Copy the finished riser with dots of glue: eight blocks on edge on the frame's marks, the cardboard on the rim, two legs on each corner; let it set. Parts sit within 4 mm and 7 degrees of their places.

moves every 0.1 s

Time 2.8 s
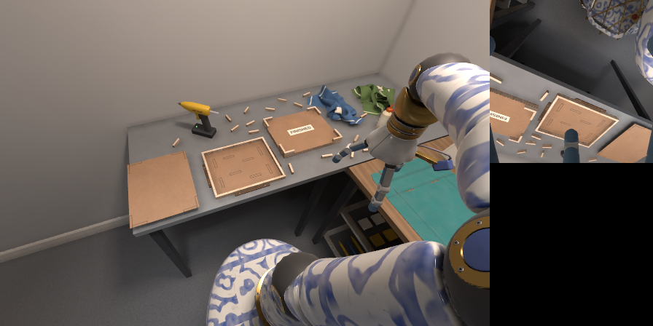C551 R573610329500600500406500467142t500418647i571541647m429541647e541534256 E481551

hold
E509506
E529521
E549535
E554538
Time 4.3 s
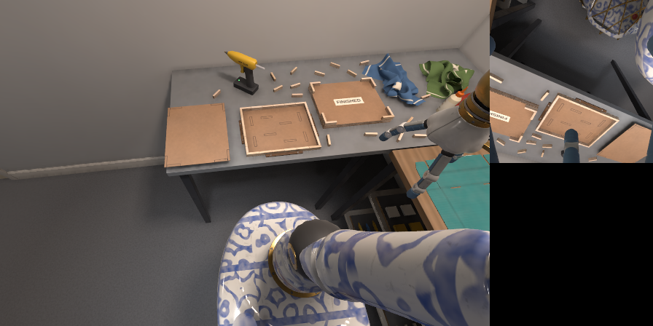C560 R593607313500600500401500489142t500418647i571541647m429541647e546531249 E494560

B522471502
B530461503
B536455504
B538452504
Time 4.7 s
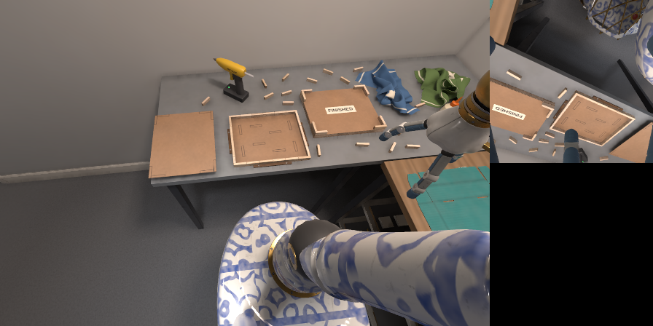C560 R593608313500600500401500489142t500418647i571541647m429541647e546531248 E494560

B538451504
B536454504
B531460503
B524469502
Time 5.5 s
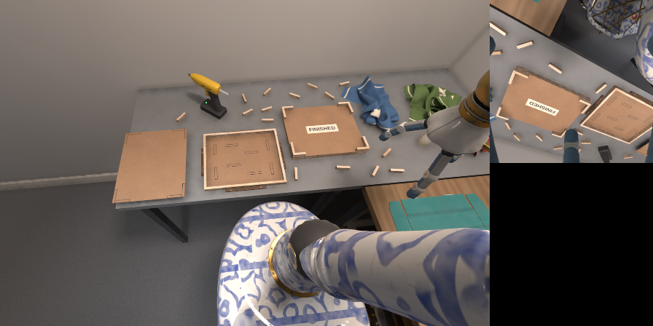C560 R593608313500600500401500489142t500418647i571541647m429541647e546531248 E494560

hold
hold
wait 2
R500499501500501500500
R500497505501505501500e496498507
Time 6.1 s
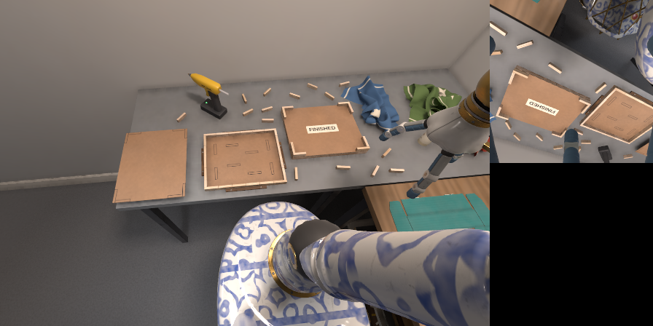C560 R593608313500600500401500489142t500418647i571541647m429541647e546531248 E494560

R501494510502510501500e492496515
R502493517503514502500e489494524
R505493523503519503500e489494533
R508495530504523504500e492495541
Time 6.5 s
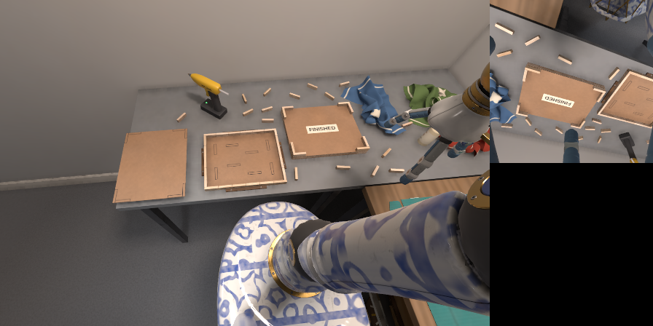C560 R594605319498600503400497509142t500418647i571541647m429541647e542529258 E494560

R512499538505526506500e497498548
R518505543507529508500e505501553
R525512548508531510500e515506556
R533520549509533513500e528512554
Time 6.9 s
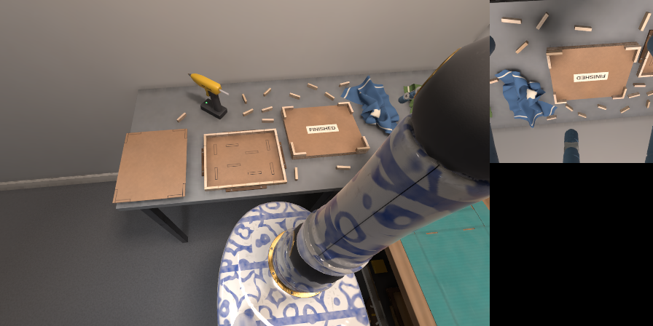C560 R601607337490599514413485548142t500418647i571541647m429541647e544529280 E494560

R542527549511534515500e540519550
R550533544513536518500e551525541
R557537537515536520500e558530530
R561538529516536521500e562534518
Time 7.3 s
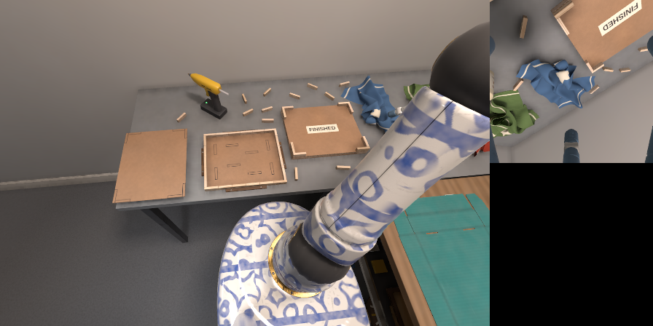C560 R619619356478590537454457578142t500418647i571541647m429541647e564539298 E494560

R564537520517536521500e563537505
R564533510518534521500e559537494
R563529501519532520500e554537486
R559524494518529518500e546534481
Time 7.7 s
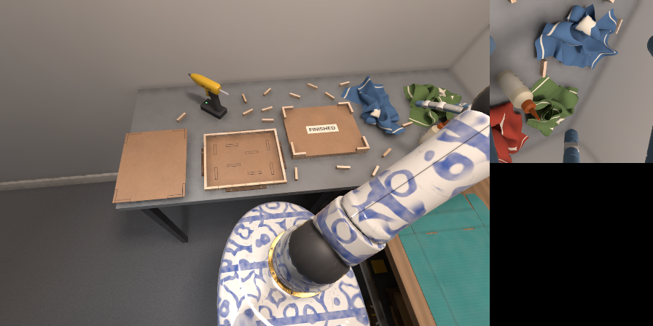C560 R646633363478571567510433574142t500418647i571541647m429541647e589556298 E494560

R550518490516525515500e536529479
R540513488513520511500e527523481
R529509489509514508500e518517485
R517505493506508504500
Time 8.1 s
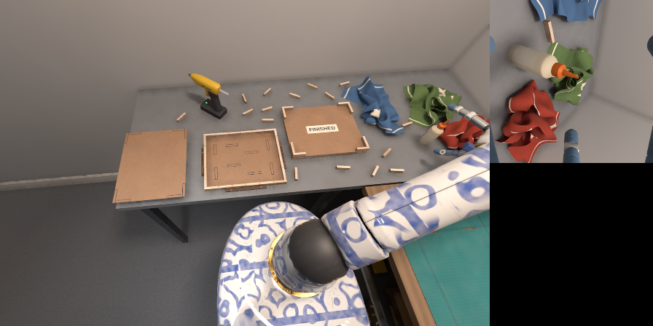C560 R663639359488554583542427553142t500418647i571541647m429541647e601566291 E494560

R507502497503504501500
hold
hold
R499510499503500500500t500503500i498499500m502499500
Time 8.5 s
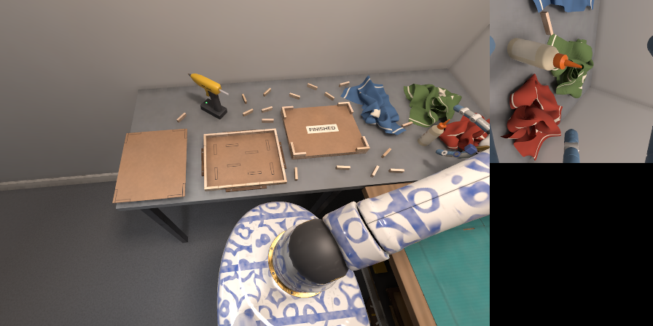C560 R666639359491552585545426550142t500418647i571541647m429541647e602567290 E494560

R499523499508500501500t500508500i493496500m507496500
R500537499513500502500t500512500i490494500m510494500
R500543499516500502500t500511500i491495500m510494500
R500538499514500501500t500508500i491495500m509495500
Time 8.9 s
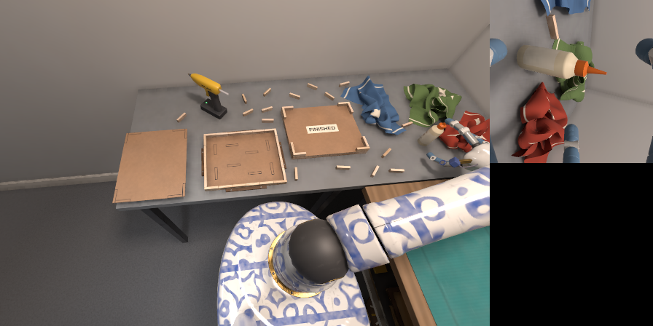C560 R665652359489537592547420537124t500430647i561535647m439535647e610579286 E494560

R500527499510500501500t500506500i491495500m509495500
R499513500505500500500t500505500i491495500m509495500
R500505500t500505500i491495500m509495500
Rt500506500i491495500m509495500
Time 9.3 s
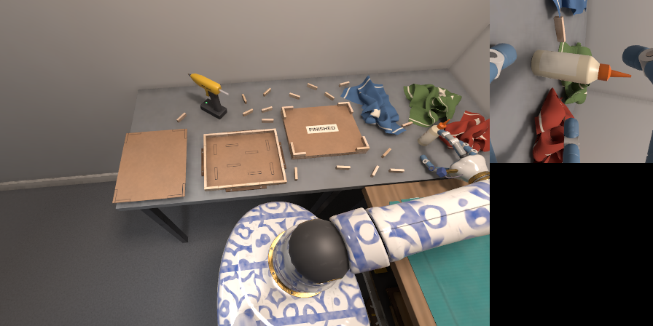C560 R665659359489528595547417530104t500437647i551529647m450529647e613587284 E494560

Rt500507500i491494500m510494500
R500499500t500508500i491495500m509495500
Rt500508500i496498500m504498500
Rt500508500i496498500m503498500
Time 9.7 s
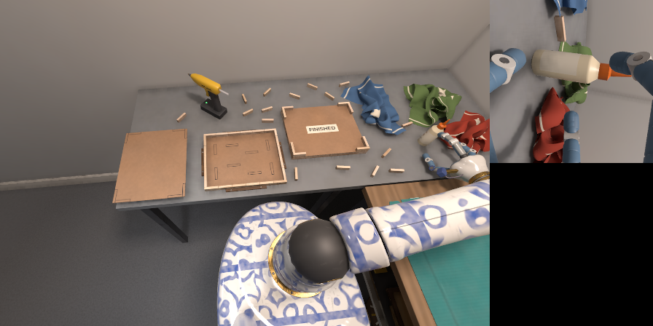C560 R665659359489528595547417530083t500446647i541524647m459524647e613587284 E494560

Rt500508500
Rt500501500i493496499m507496499
Rt500511498i481489495m519489495
Rt500502499i498499499m502499499
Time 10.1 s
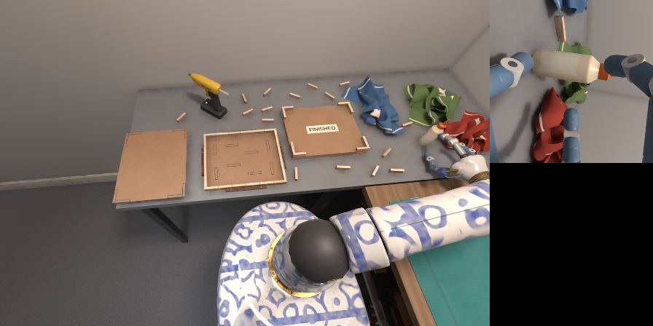C560 R665659359489528595547417530067t500453647i534520646m466519646e613587284 E494560

Rt500502500i505503501m495503501
hold
hold
hold
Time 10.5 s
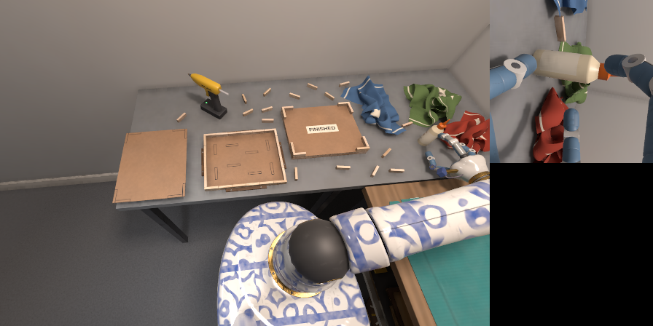C560 R665659359489528595547417530072t500455647i538522647m462522647e613587284 E494560

Rm499501500
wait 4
R499501501
R498504510
R498508520
R498508525
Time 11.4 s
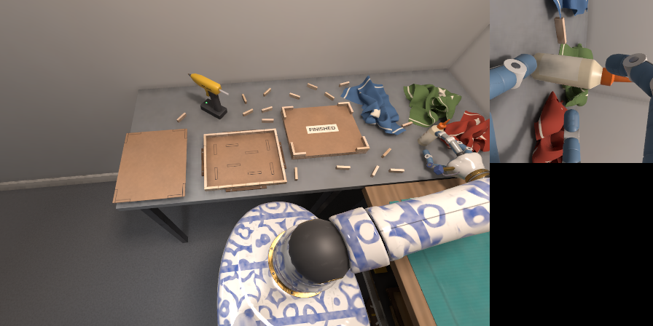C560 R665661363489528595547417530073t500455647i538522647m461523647e613589286 E494560

R497507524
R497504522
R497504519t500503500i497498500m502498500
R499504511t500505500i496497500m504497500
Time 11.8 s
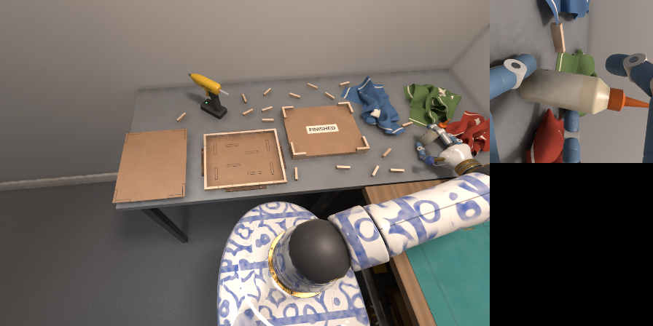C560 R664663372489528595547417530072t500456647i538522647m462522647e613592291 E494560

R500503504t500505500i495497500m504497500
R501503501t500501500i499500500m501500500
R501503500t500504499i495497499m505497499
Rt500502500i498499500m502499500
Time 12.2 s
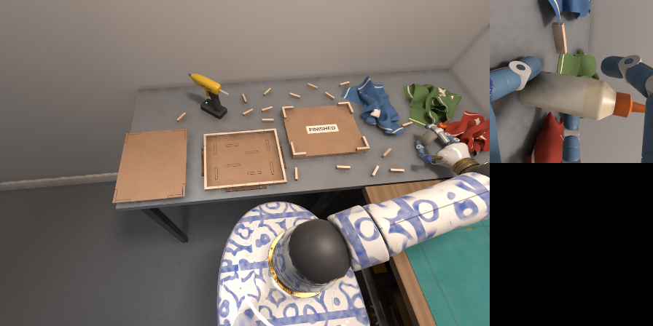C560 R664664373489528595547417530063t500460647i534520647m465520647e613594291 E494560

Rt500503499i496497499m504498499
Rt500505499i493496498m507496498
Rt500506499i493496498
Ri494497499m506497499
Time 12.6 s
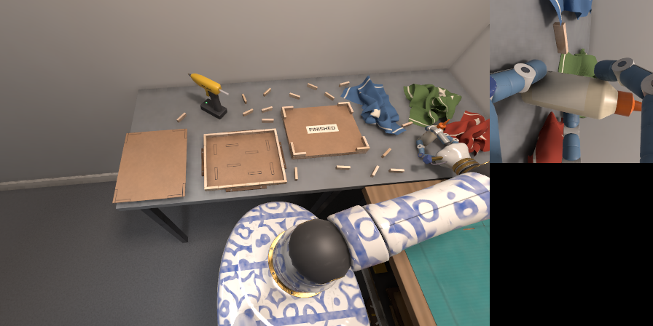C560 R664665373489529595547417530050t500466646i528516645m471517645e613594291 E494560

Rt500504500i495498500m505497500
Rt500504499m506496499
Rt500504499i496498499
hold
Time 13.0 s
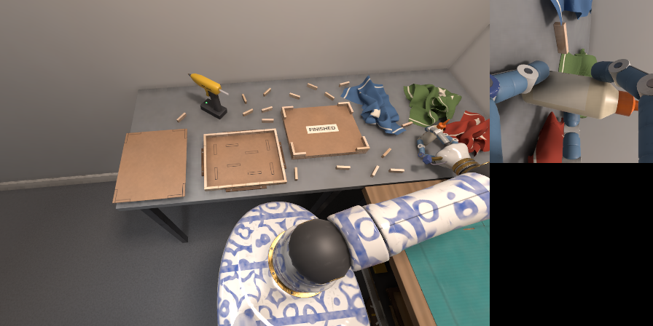C560 R664665373489529595547417530047t500468646i526515646m472517646e613594291 E494560

hold
R499489501500500501500i496499499m506495498
R496478503500499502500
R488473509499498506500i497501500
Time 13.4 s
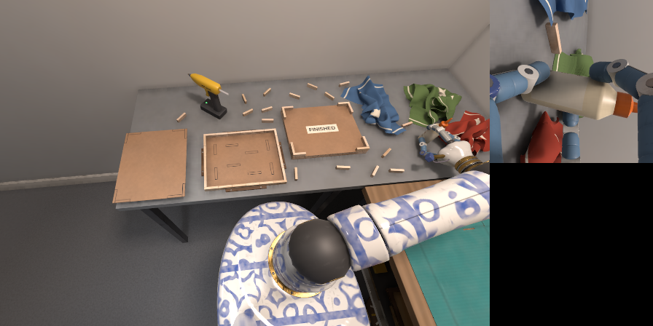C560 R663661373489528595548418530046t500468645i525513645m471516646e612590291 E494560

R478474516498497511500
R465478525496495518500
R454480532494493524500m508497498
R446483535492492527500i497501499
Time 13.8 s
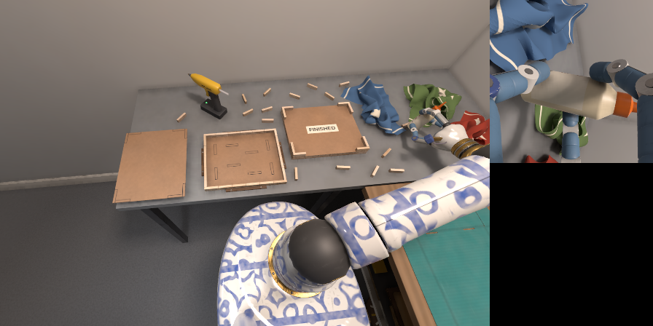C560 R649651383476530592564433538046t500468645i525514646m471516646e608582297 E494560

R442484535491492529500
R438486532489492530500
R437488529487492529500e482491525
R435491524485491529500t500502500i496502499m507496498e481492525
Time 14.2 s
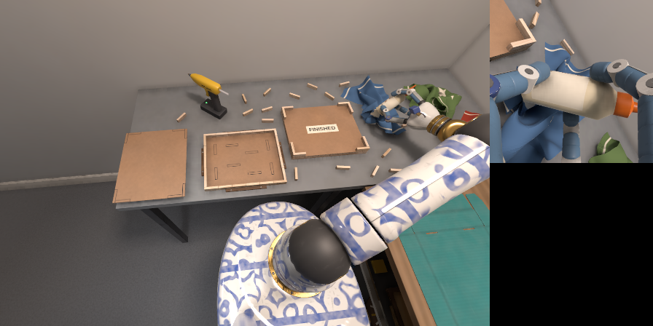C560 R623645396453529584579472554046t500469645i525514645m471516646e601577306 E494560

R433491521483491529500
R432492516480491529500
R431493511478490529500i497501500m507497499
R431494506476490528500
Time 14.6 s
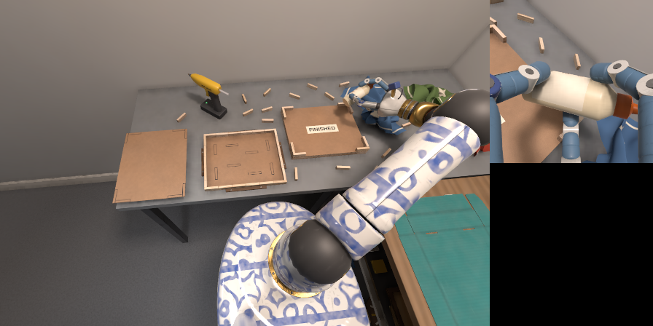C560 R594642402432526568573522565046t500469646i525515645m471516646e593574315 E494560

R430495502474490527500m507497498
R430495497471489525500m508496497
R431496492469488524500
R434498487467488522500m507496498
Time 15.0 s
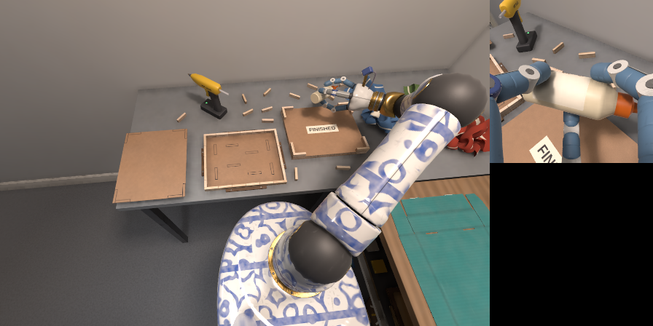C560 R564640401414522547547570554046t500469646i525515646m471517646e585572322 E494560

R436499483466488520500
R441500479466489517500
R446501476466489515500
R451503474466488512500
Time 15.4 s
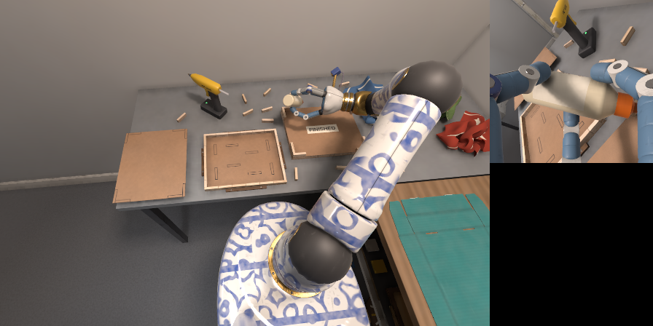C560 R539640391404515523519597517046t500469646i525515646m471517646e577570327 E494560

R454505472466488510500
R456508468465487508500
R460511467465487506500t500501500i497501499e480506515
R468516472471489504500e483511515
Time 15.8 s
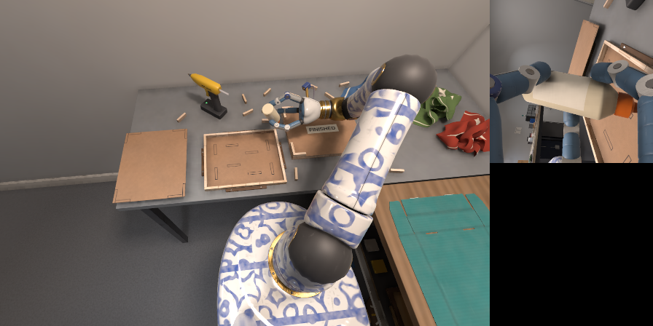C560 R520643378400509499509595470046t500469646i525515646m471517646e569572333 E494560

R477519479479492502500m508496498
R487521487488495501500
R494522494494498501500
R499515499498499500500m507495498
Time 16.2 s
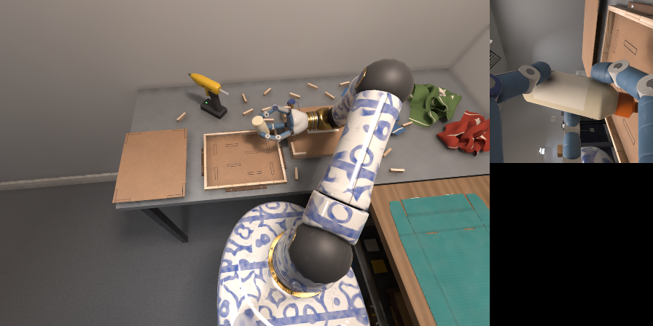C560 R513651371401505489510587451046t500470646i525515646m472517646e567578338 E494560

R500505500
hold
hold
R498502500
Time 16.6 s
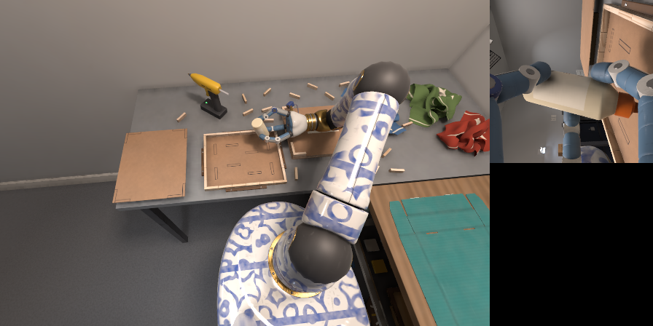C560 R513653371401505489510586451046t500470646i525515646m472517646e567579338 E494560

R496504500
R497507500
R499508500
R500506500
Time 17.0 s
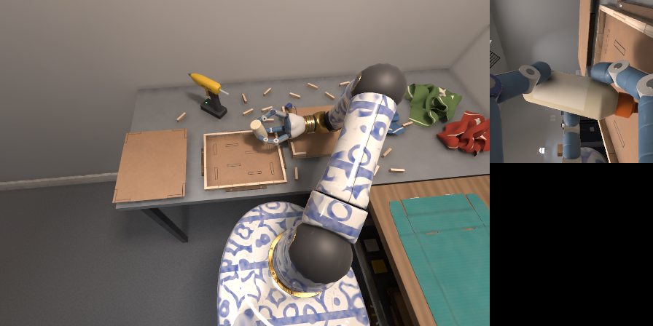C560 R512655371401505489510586451046t500470646i525515646m472517646e566581339 E494560

R499501500
R497493498
R493488496
R483490491
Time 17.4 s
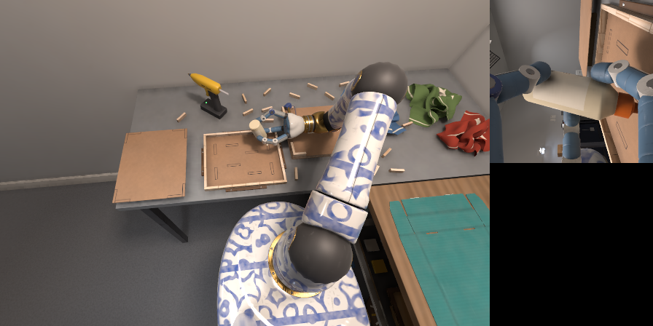C560 R511654370401506489510586451046t500469646i525515645m471517646e566579339 E494560

R473495486
R470500484
R473502485
R482507490
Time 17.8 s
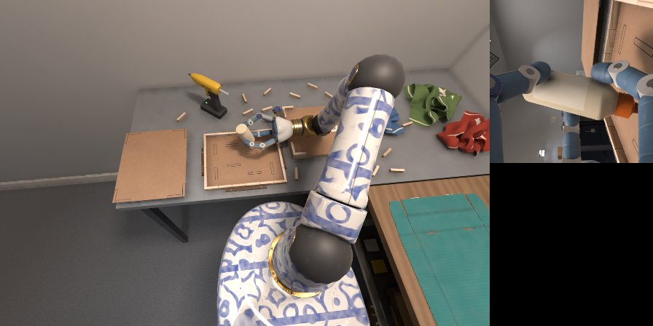C560 R500653364401505489510586451046t500469646i525515645m471517646e562575339 E494560

R492510495
R497508498
R499501500
R497493502
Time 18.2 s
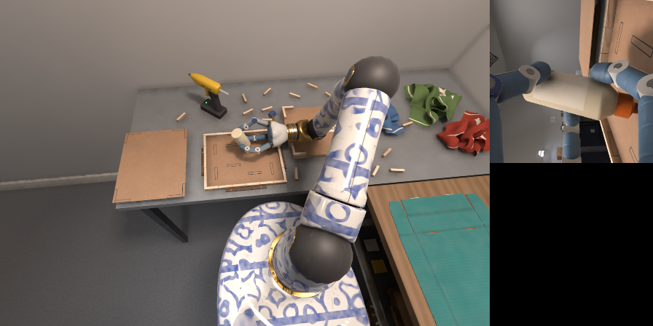C560 R497656363401505489510586451046t500469646i525515645m471517646e561577340 E494560

R492488504
R479490509m508495497
R467495513
R463500516
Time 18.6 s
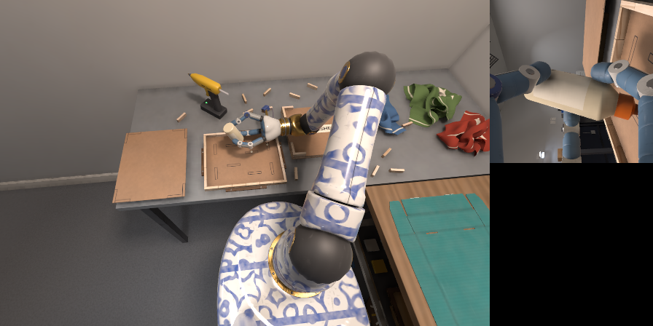C560 R489652366401506488511586451046t500469646i525515645m472517646e557575340 E494560

R466502514m506496498
R478507509
R489511504500501500500
R497508502m507496498
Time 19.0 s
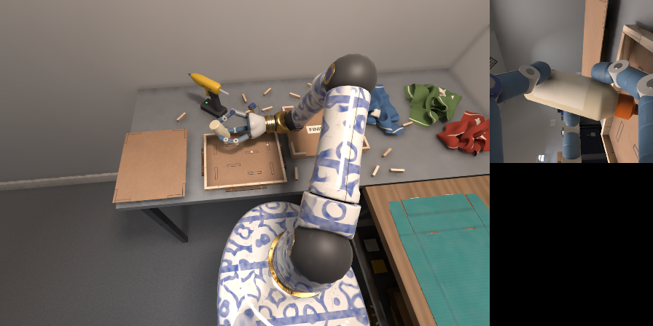C560 R479655370401506488511586451046t500469646i525515645m472517646e552579343 E494560

R499501500
R498493499
R493488498
R482491495
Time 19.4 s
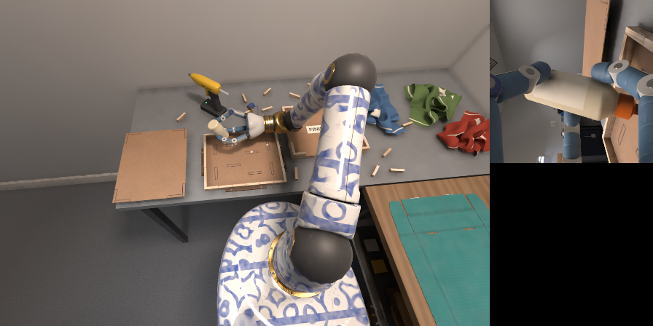C560 R478653370401506489510586451046t500469646i525515645m472517646e551577343 E494560

R472496492
R469500490
R472502491
R482507494
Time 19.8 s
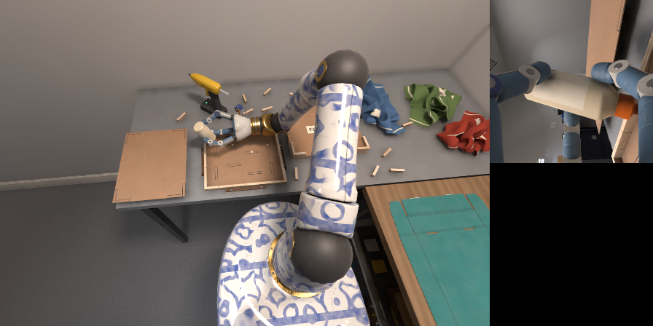C560 R466653366401506489510586451046t500469646i525515645m472517646e547576343 E494560

R491510497
R498507499
R500501499
R501494498
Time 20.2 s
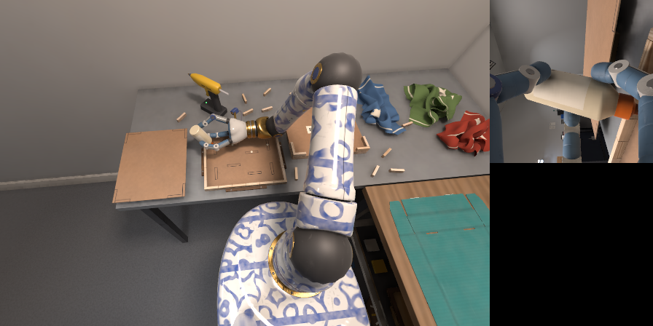C560 R464656366401506489510586451046t500469646i525515645m472517646e546579344 E494560

R501489494
R502490483e499486494
R503494471
R503498461
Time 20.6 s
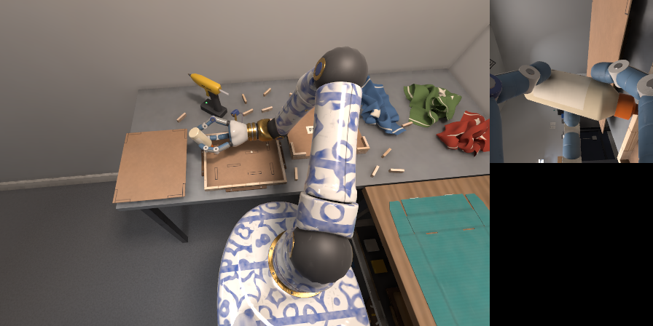C560 R465653359401506489510586451046t500469646i525515645m472517646e546574342 E494560

R504500456
R504501461
R503503470
R502507482
